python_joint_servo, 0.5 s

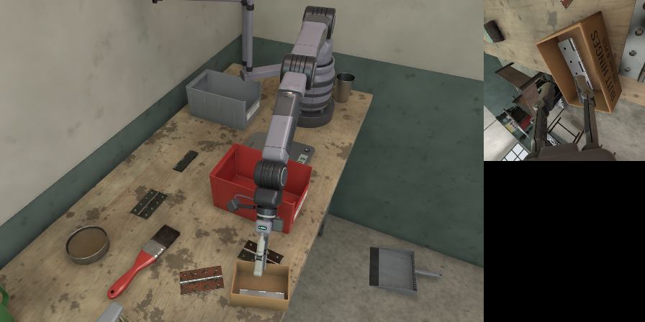R joints 36 84 35 12 23 -99, 612 -423 83, 55 -30 -78, -62 48 -62, 28. Camera 1002 -596 763, -71 24 -66, 32 95 0
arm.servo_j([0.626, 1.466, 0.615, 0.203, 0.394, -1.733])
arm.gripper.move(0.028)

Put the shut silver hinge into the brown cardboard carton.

arm.servo_j([0.603, 1.357, 0.818, 0.102, 0.408, -2.324])
arm.gripper.move(0.000)
